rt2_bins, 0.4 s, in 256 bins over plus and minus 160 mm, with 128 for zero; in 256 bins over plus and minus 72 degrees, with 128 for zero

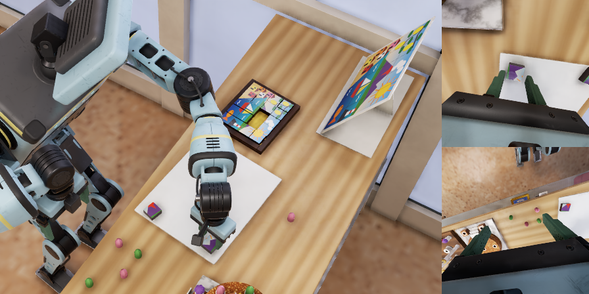R 357 -244 224, 0 0 -100, 0 100 0, 110. L 613 -16 49, -1 0 -100, -99 10 1, 43. Base. Camera 1023 -700 1579, -29 50 -81, 82 57 5

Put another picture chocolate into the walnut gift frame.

0 128 128 128 128 128 128 0 128 127 123 128 128 128 155 128 128 128
